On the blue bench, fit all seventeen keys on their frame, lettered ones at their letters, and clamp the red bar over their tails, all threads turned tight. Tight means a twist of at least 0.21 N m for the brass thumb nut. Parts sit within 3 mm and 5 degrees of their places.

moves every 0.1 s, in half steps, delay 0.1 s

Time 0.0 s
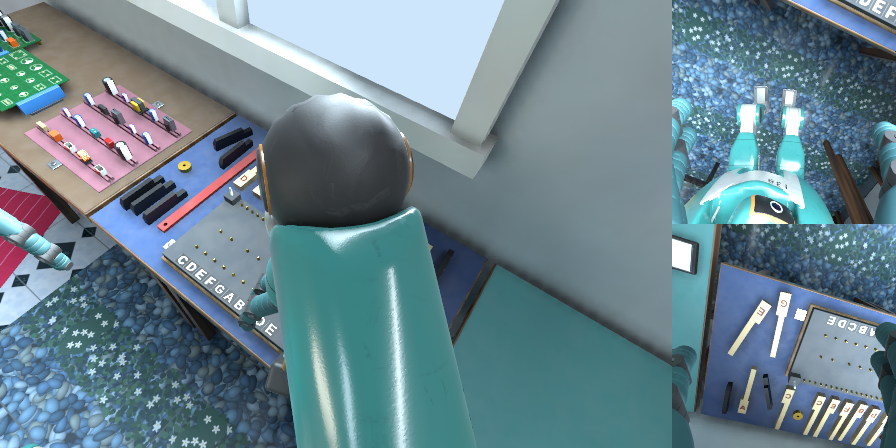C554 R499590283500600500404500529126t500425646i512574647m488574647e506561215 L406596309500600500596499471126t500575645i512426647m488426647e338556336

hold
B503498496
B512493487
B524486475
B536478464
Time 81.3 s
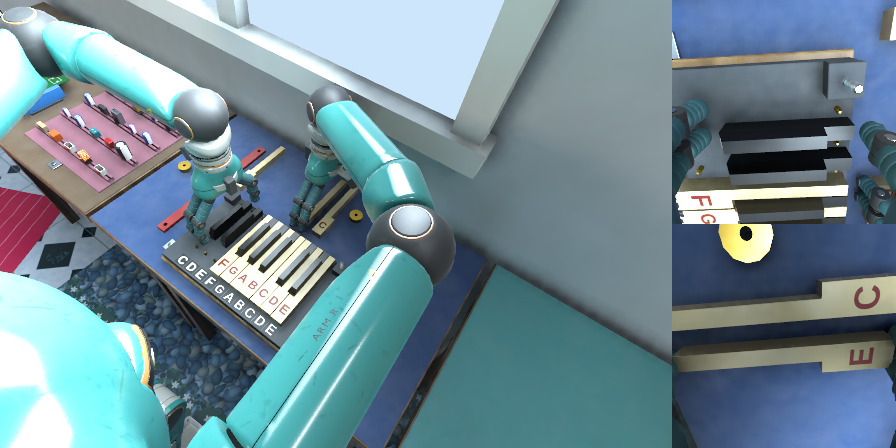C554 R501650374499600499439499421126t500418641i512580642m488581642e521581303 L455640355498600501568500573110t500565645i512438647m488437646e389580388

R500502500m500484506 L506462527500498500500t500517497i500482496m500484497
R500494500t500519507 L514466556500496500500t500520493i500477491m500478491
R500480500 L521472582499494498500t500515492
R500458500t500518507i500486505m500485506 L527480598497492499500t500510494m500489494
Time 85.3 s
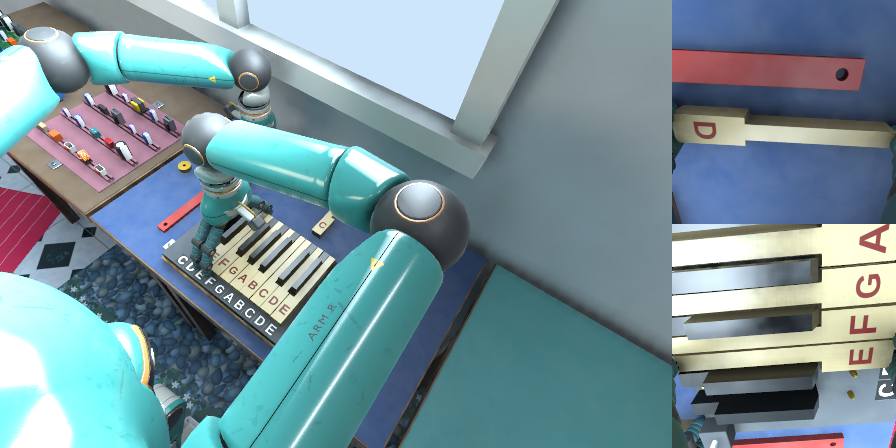C554 R461643345499600500439499421126t500417641i512581642m488582642e521571302 L466651396500600499560501580126t500582641i512418642m488419642e392587388

R500500500t500499500i500501500m500501500 Lt500484506m500512505
R500498500t500498499i500502499m500502499 Li500513505
R500494500t500497498i500502498m500502498 Lt500480508i500516506m500515506
R504486502t500496497i500504497m500504497 Lt500476509i500519507m500518507
R508480504i500503497m500503497
R523474513500498500500i500503498m500503498 L497492499
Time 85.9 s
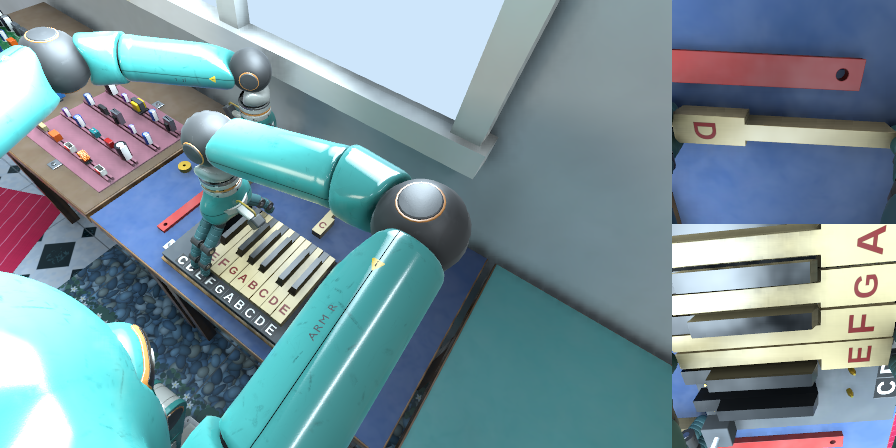C554 R461641345499600500439500421126t500414639i512584640m488585640e521570302 L466651396499600499560501580126t500582641i512419642m488419642e392587388

R546470525e517482482 L497478499t500478508i500518507m500516506
R571470537500498500500i500502499 L501454502t500480507i500517506m500515505
R588472545 L502432496t500481507i500515506m500514505
R601480550500496500500 L495422472t500483507m500513505
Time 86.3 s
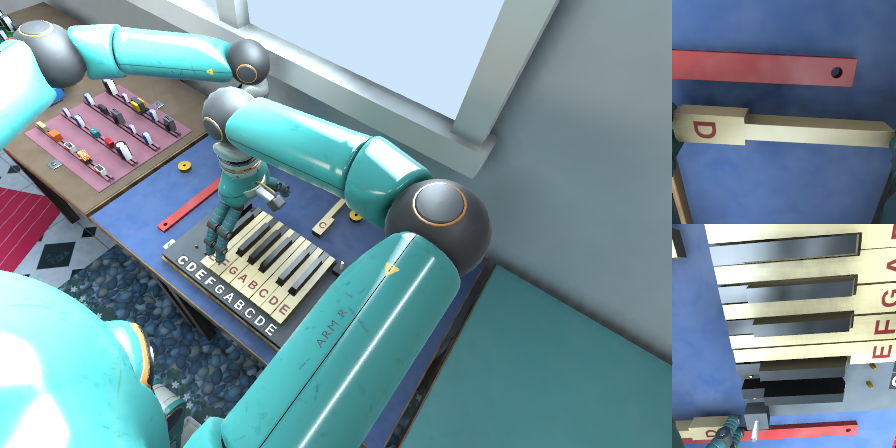C554 R471635350499600500440500420126t500411637i512587639m488587638e524567299 L466645397500600499560501580126t500582641i512419642m488419642e391584387

R606486554 L489418445
R606502554500496500500e510510493 L481444411500498500500
R603518553e502516503 L478472385e486476500
R585540544501498497500 L474496375501498502500i500514505e493486500
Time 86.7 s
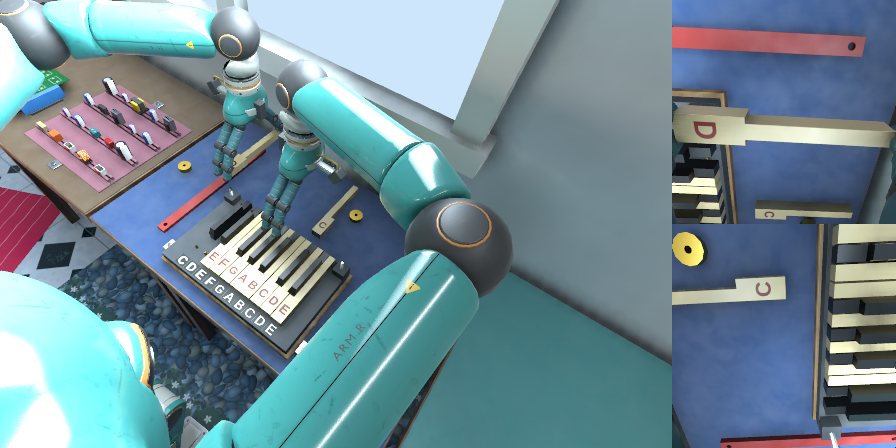C554 R494632361499600499442499418126t500411637i512588638m488588638e528569296 L464630384500600499560500580126t500582641i512419642m488419642e389577388

R560556532501498497500 L476506374m500512505e504496499
R530558516 L477520383t500483506e518502498
R511538505 L481520400e522504497
R501518502 L485520428
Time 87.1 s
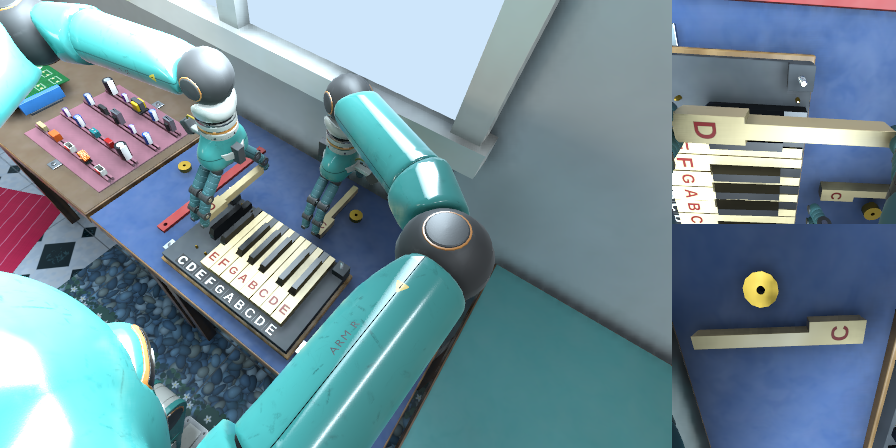C554 R508643368499600498443498418126t500411637i512588638m488588638e527576298 L458631358499600501559500581126t500582641i512419642m488419642e389575387

R500506500 L491516458t500480508i500517507m500515506
L497510481t500477508i500519507m500518506
Lt500475509i500521508m500519507
Lt500477508i500520507m500518507
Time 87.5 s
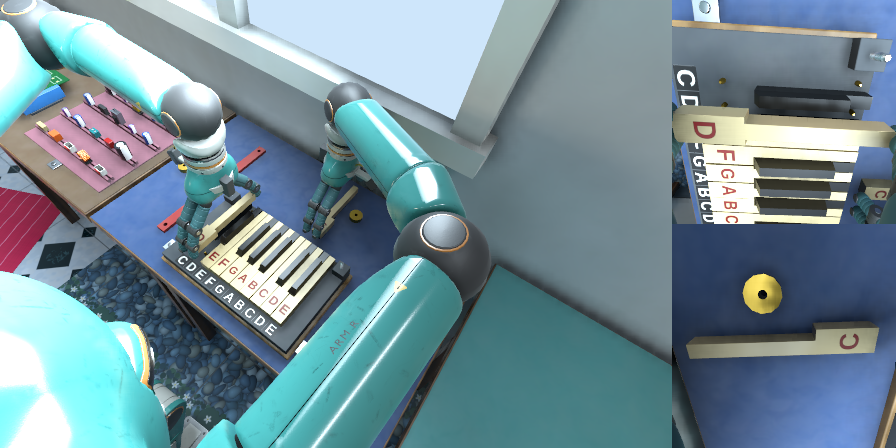C554 R508645369500600499443499418126t500411637i512588638m488588638e527577298 L456634347499600500559500581126t500582641i512418642m488419642e393576387

Lt500478508i500518507m500516506
L500502500t500480507i500516506m500515505
R500504500 Lt500481507m500514505
R500510500 L499506498t500482507i500515506m500513505
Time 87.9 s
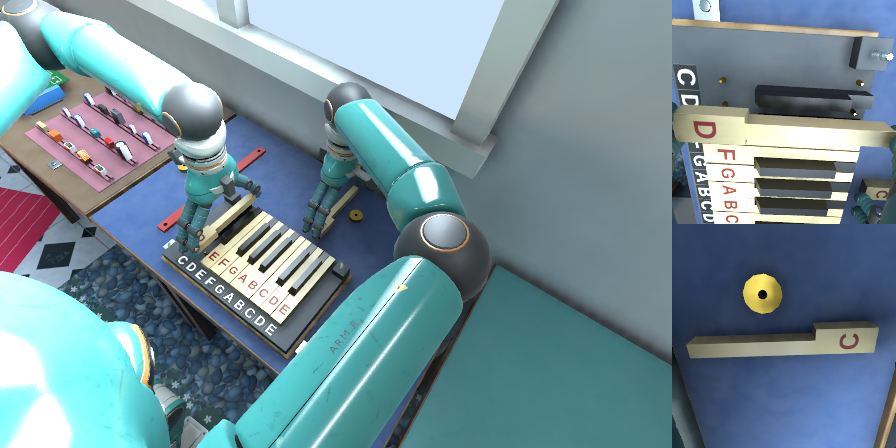C554 R508645369500600499443499418126t500411637i512588638m488588638e527577298 L456634347499600500559501581126t500582641i512419642m488419642e393577387

R500520500 L499512498
R500524500t500505503i500496503m500495503 L500516500
R500520500t500505504i500495504m500495504 L500518500
R500514500t500505504i500495504m500495504 L500518500
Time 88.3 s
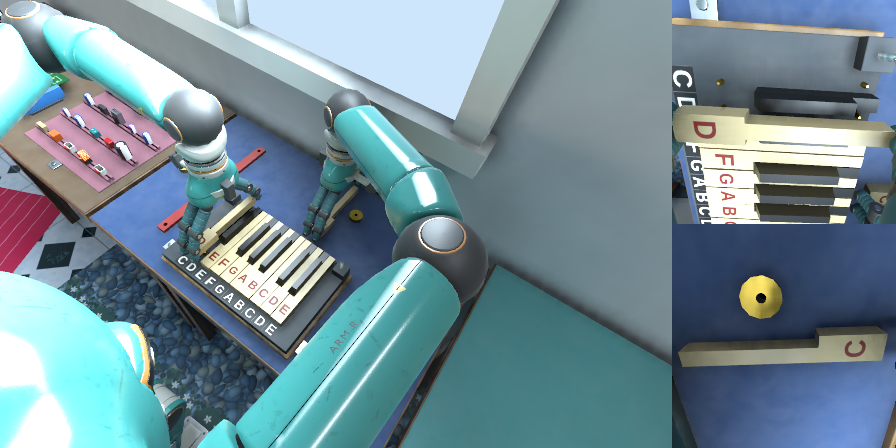C554 R508649369500600499443499418126t500412637i512587638m488587639e527579298 L456637347499600500559501581126t500582641i512418642m488419642e393578387

Rt500505503i500495503m500495503 L500516500
R500502500t500506503i500494503m500494502 L500516500
Rt500513506i500489505m500490504 L500514500
Rt500516507i500486506m500488505 L500512500
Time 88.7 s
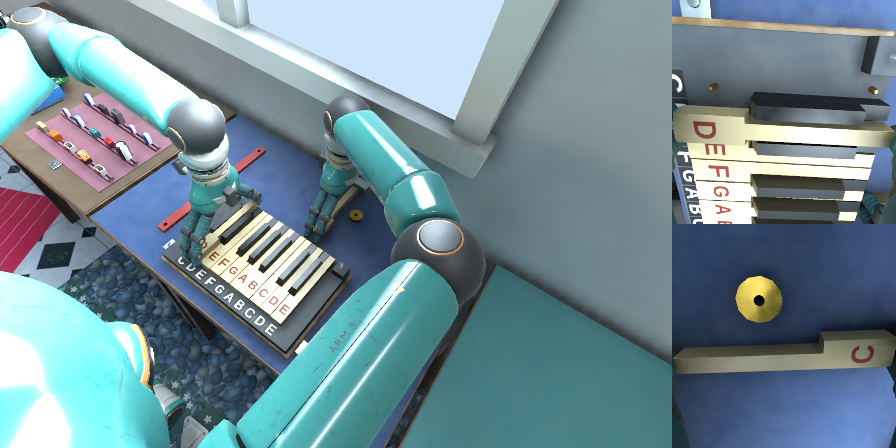C554 R508650369500600499443499418126t500416641i512583642m488582642e527580298 L456640347499600500559501581126t500582641i512418642m488419642e393580387

Rt500516506m500488505 L500512500
Rt500516506i500486505m500488505 L500510500
Rt500515506i500487505 L501506502
hold
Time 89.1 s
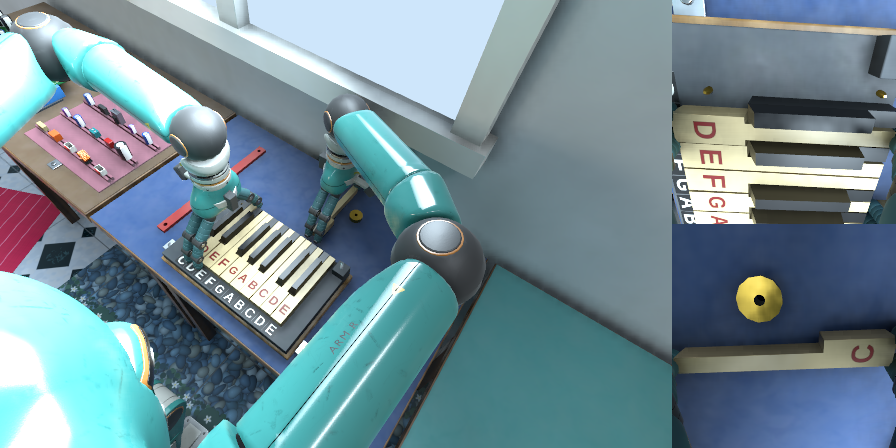C554 R508650369500600499443499418126t500418641i512582642m488581642e527580298 L456643347499600500559501581126t500582641i512418642m488419642e393582387

Rt500517507i500485506m500487506
hold
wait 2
Rt500514506i500488505m500489504 Lt500487505i500512505m500510504
Rt500513506i500489505m500490504 L500498500t500496502i500504502m500503502
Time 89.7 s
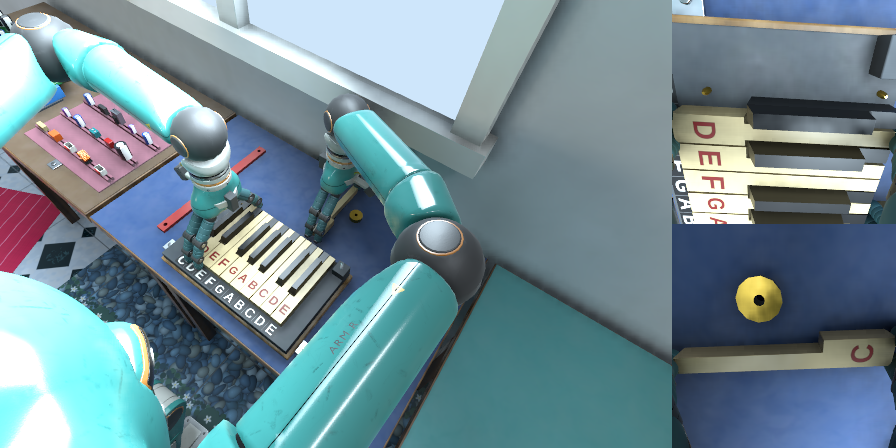C554 R508650369500600499443499418126t500417641i512582642m488581643e527580298 L456643347499600499559501581126t500582641i512418642m488419642e393582387

R500494500t500512505 L500496500t500501500i500499500m500499500
R502482499i500490504m500491503 L501494502t500502499i500498499m500498499
R501460502t500512505 L500486500t500503498i500497498m500497498
R496442501t500511505i500491504m500492503 L498478501500502500500t500495503i500505503m500504502
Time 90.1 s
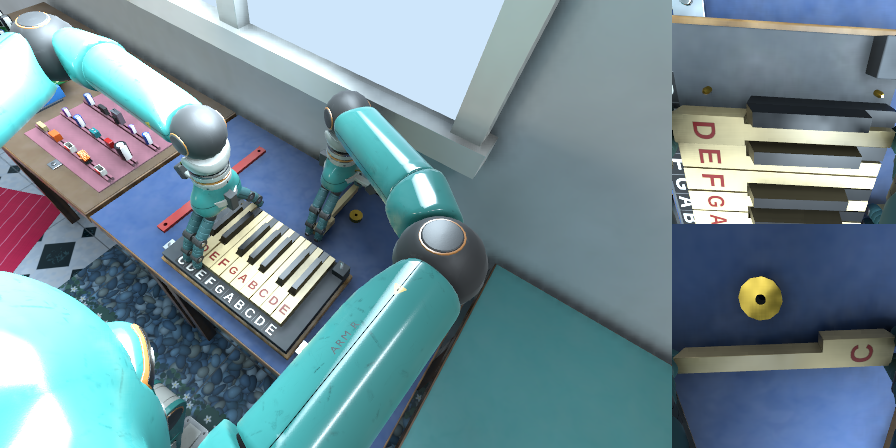C554 R508648368500600499443499418126t500417641i512582642m488581642e528579298 L456642347499600500559501581126t500584640i512416641m488416641e393581387

R473430492t500514506i500488505m500490505 L491468508499510498500t500485507i500514506m500512506
R444430485t500518507i500486506m500487506e493454500 L480460521499524498500t500475509i500521508m500520508
R415448478e486456504 L459460542500550500500t500500501i500503501m500501501
R396470471t500517507m500488505 L440464562501574502500t500505499i500499501m500500501
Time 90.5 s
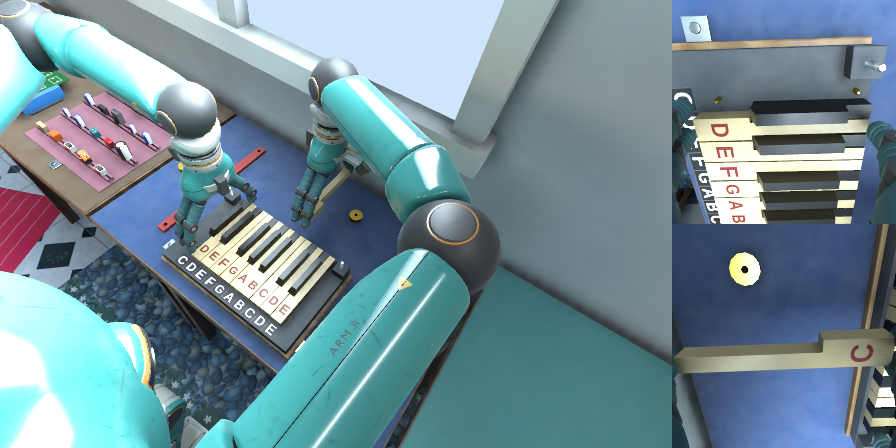C554 R500633366500600499443499418126t500417641i512582642m488581643e527571297 L453634350500600499570500572121t500568647i512430647m488429647e389578388

R391484470498500501500t500515506i500488505m500489504 L431470573500586500500t500508498
R393496470t500513505i500489504m500491503 L428476575498592501500t500501500
R398502470t500512505i500490504 L429478574498592501500
R399506472m500491504e465490526 L431480573500590500500e408480482
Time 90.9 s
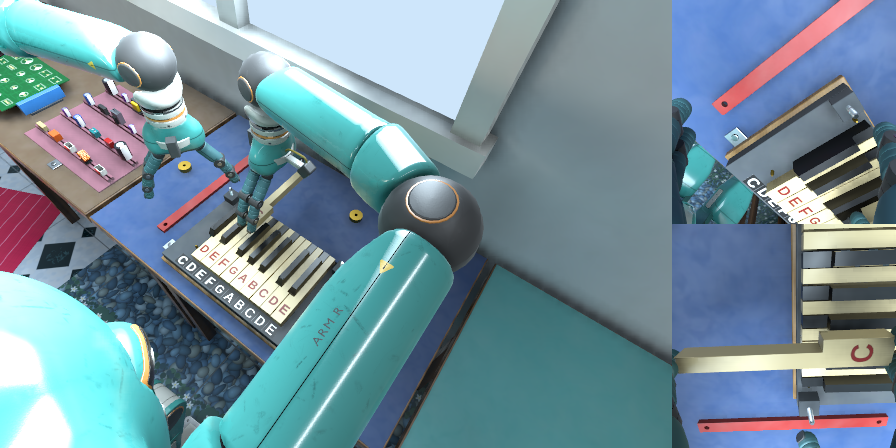C554 R476630360500600499443499418126t500418641i512582642m488581642e522567301 L438628366500600500599500515126t500576645i512426647m488425646e368574387

R404510473498500501500t500515506i500487505m500488505e457492529 L434482571500586500500
R410512474t500518507i500485506m500486506e455500530 L436486567500582500500
R426514480e463506525 L447492555500568500500
R453512488500500500500m500487505e474502515 L467496537501546502500
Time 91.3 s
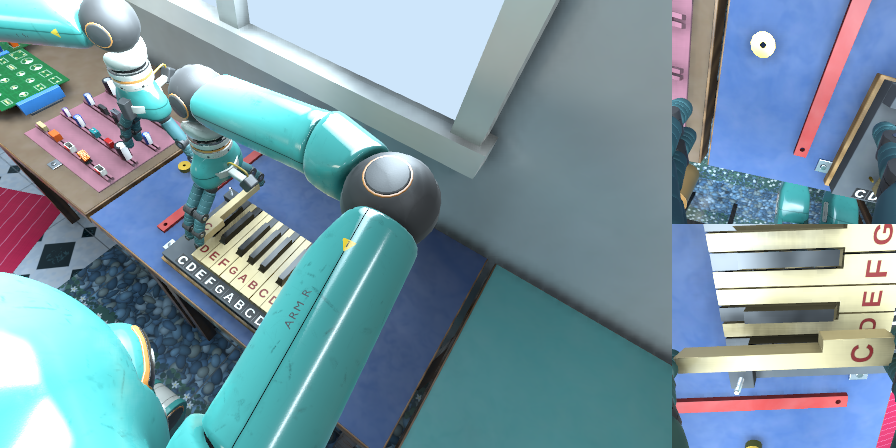C554 R455633354500600498443499418126t500418641i512582642m488581642e513566306 L423625381501600500589499455126t500576646i512426647m488426646e349571382

R476510492t500517507 L485500520501524502500
L494502506500510500500
Rt500516507i500487506m500488505
L500500500
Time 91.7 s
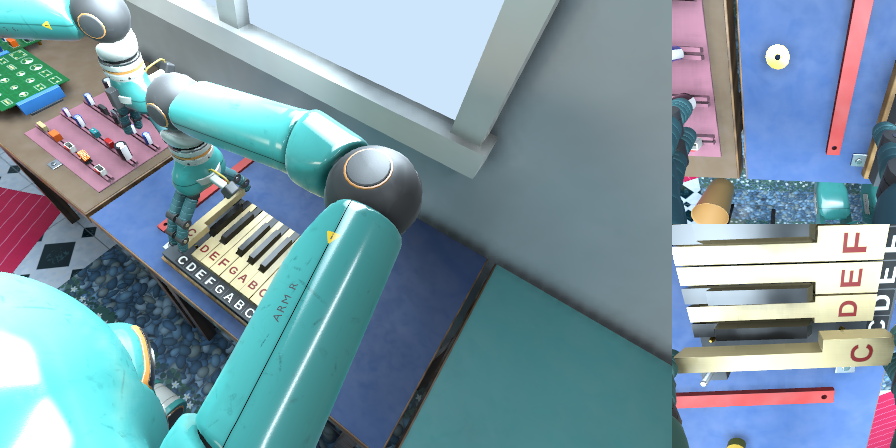C554 R450635353500600498443499418126t500417641i512581642m488581643e509566309 L420625385500600500580500440126t500576646i512426647m488426646e345570380

Rt500515506i500488505m500490504
Rt500513505i500490504m500491504
R500500500t500511504i500491503m500492503
R499504498t500510504i500492503m500493503
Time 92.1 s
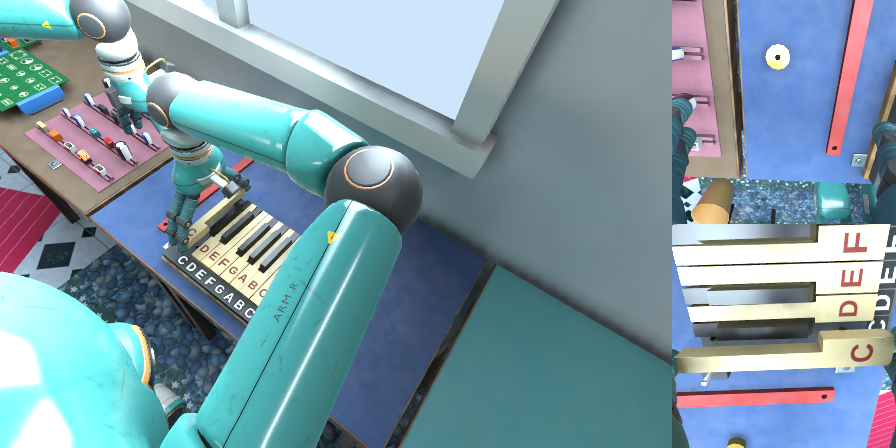C554 R450634353500600498443499418126t500417641i512582642m488581642e510566309 L420625385500600500580500440126t500576646i512426647m488426646e345570380

R499512498t500511505i500490504m500492503
R500518500t500516507i500487506m500488505
R500518500t500521508i500483507m500484506
R500518500t500520508i500484506m500485506
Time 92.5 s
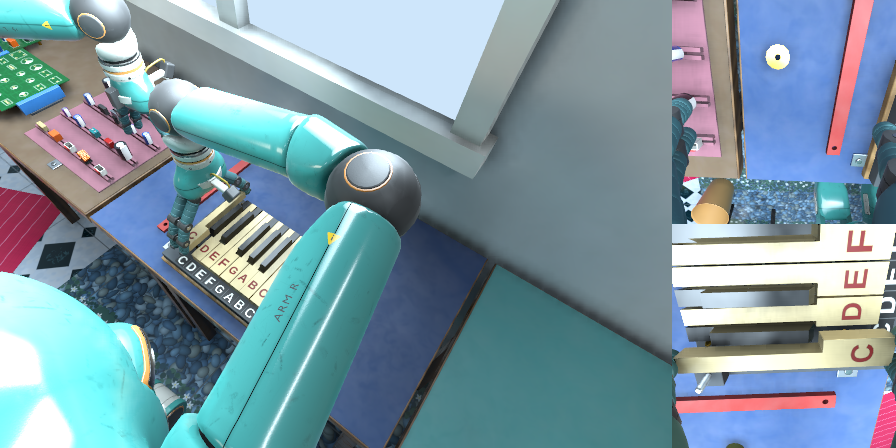C554 R450637352500600498443499418126t500418641i512582642m488581642e510568309 L420625385500600500580500440126t500576646i512426647m488426646e345570380

R500516500t500518507i500485506m500486506
R500514500t500516506i500486505m500487505
R500512500t500515506i500488505m500489505
R500512500t500514506m500490504
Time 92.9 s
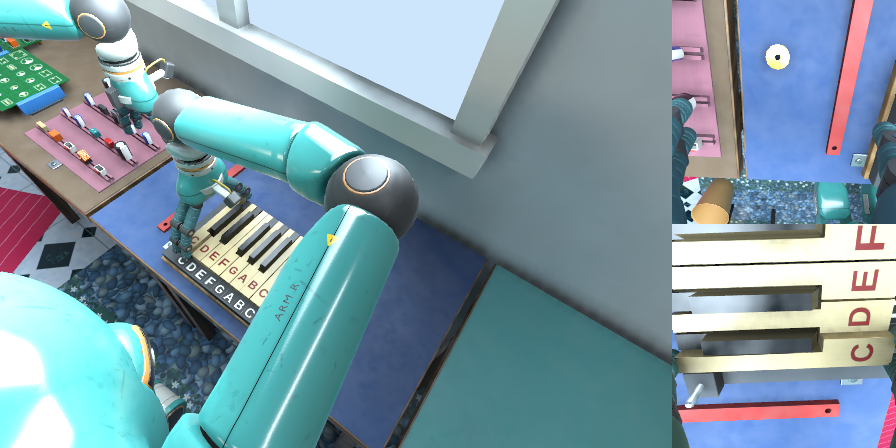C554 R450641352500600498443499418126t500418641i512582642m488581642e510570309 L420625385500600500580500440126t500576646i512426647m488426646e345570380

R500512500t500513506i500489505
R500508500m500490504
Rt500512505i500490504m500491504
R500502500498500501500t500512505i500491504
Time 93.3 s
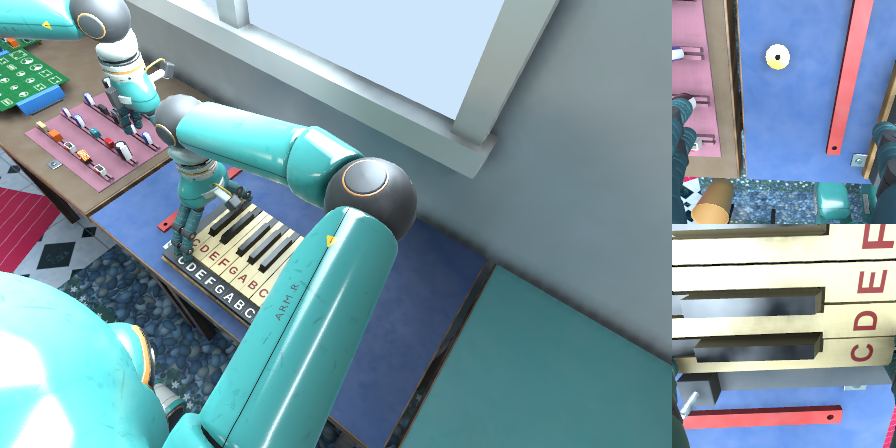C554 R450643352500600498443499418126t500417641i512582642m488581642e510571310 L420625385500600500580500440126t500576646i512426647m488426646e345570380

Rt500511504m500493503
Ri500492503
R500500500t500505503i500496502m500496502
Rt500500501i500499500m500499500
R500496500t500498499i500501499m500501499
R500494500t500498498i500503498m500503498
